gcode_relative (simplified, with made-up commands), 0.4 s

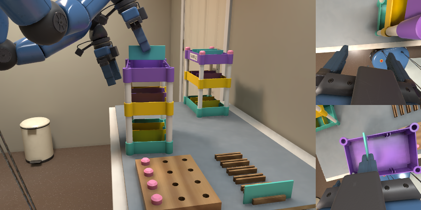R 526 153 323, 40 -11 -91, -26 -97 0, 3. L 447 296 197, 27 -11 -96, -39 -92 0, 94. Base. Camera 272 -682 394, 32 90 -29, 94 -33 0

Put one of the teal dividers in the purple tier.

T1 G91 G1 X-0.5 Y1.4 Z-5.2 A0.0 B0.0 C0.0 S0.0
